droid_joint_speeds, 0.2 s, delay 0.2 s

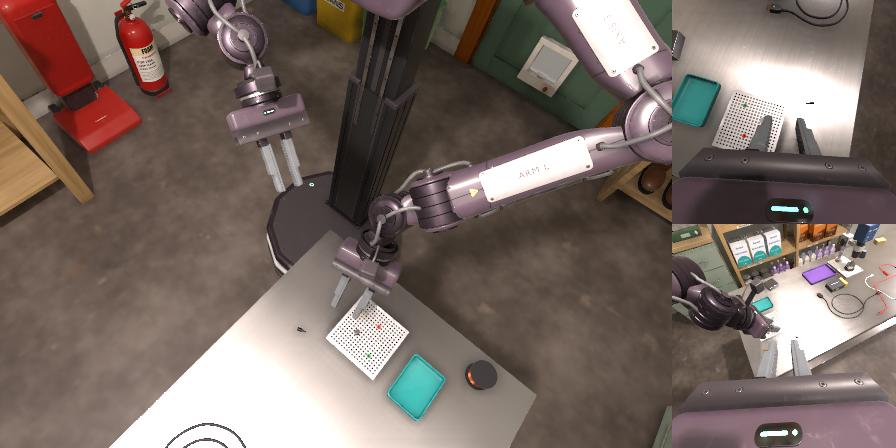R joints 67 28 -89 114 -33 -28 -98, 415 147 286, 30 71 -64, 92 -39 0, 19. L joints 36 72 -84 110 -11 -44 -75, 443 323 89, 54 11 -83, 21 -98 0, 33. Torso joints 931. Camera 679 397 815, -43 -24 -87, -64 76 10

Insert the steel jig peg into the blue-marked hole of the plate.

[0.00, 0.00, 0.00, 0.00, 0.00, 0.00, 0.00, 0.83, 0.01, 0.00, 0.02, 0.05, -0.05, -0.05, 0.04, 0.70, 0.000]
